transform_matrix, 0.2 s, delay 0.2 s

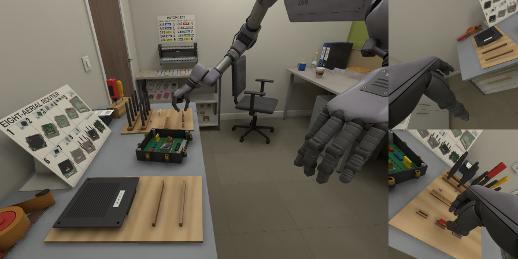R 293 -534 941, 0 0 -100, 86 -52 0, 22, tips 14 28 124, 22 65 125, 5 66 125, -11 40 66, -27 38 59. L 470 280 1172, 0 0 -100, -97 26 0, 96, tips 15 12 123, 26 -106 124, 5 -106 125, -16 -106 122, -40 -102 103. Base. Camera 796 379 1366, -47 -74 -47, -83 55 -3
right matrix: 0.517 0.856 0.002 0.293 0.856 -0.517 -0.004 -0.534 -0.002 0.004 -1.000 0.941; gripper: 0.022; thumb: 0.014 0.028 0.124; index: 0.022 0.065 0.125; middle: 0.005 0.066 0.125; ring: -0.011 0.040 0.066; little: -0.027 0.038 0.059
left matrix: -0.261 -0.965 -0.001 0.470 -0.965 0.261 -0.004 0.280 0.004 0.000 -1.000 1.172; gripper: 0.096; thumb: 0.015 0.012 0.123; index: 0.026 -0.106 0.124; middle: 0.005 -0.106 0.125; ring: -0.016 -0.106 0.122; little: -0.040 -0.102 0.103
base: 0.000 0.000 0.000

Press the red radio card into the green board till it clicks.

right matrix: 0.519 0.855 -0.001 0.288 0.855 -0.519 0.006 -0.535 0.004 -0.004 -1.000 0.930; thumb: 0.015 0.028 0.124; ring: -0.012 0.040 0.066
left matrix: -0.260 -0.965 0.000 0.470 -0.965 0.260 -0.002 0.280 0.002 0.000 -1.000 1.173; index: 0.026 -0.105 0.124
